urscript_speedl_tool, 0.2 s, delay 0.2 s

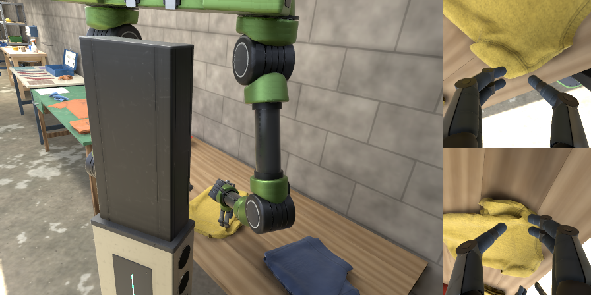R 83 766 1004, 7 98 19, -40 20 -90, 36, tips 0 -27 145, 12 26 147, -12 26 146. L -153 781 1090, 8 97 22, 8 21 -97, 36, tips 0 27 145, 12 -26 147, -12 -26 147. Base. Camera 850, 3 39 92, 100 -7 0

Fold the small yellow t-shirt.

speedl(in_tool([0.037, -0.141, 0.018, -0.25, 0.03, 0.21]), a=5) # right
rq_move(183) # right
set_thumb([0.000, 0.000, 0.000]) # right
set_index([0.000, 0.000, 0.000]) # right
set_middle([0.000, 0.000, 0.000]) # right
speedl(in_tool([0.016, -0.081, 0.014, -0.12, -0.10, -0.23]), a=5) # left
rq_move(181) # left
set_thumb([0.000, 0.000, 0.000]) # left
set_index([0.000, 0.000, 0.000]) # left
set_middle([0.000, 0.000, 0.000]) # left
set_base([0.000, 0.000, 0.00])
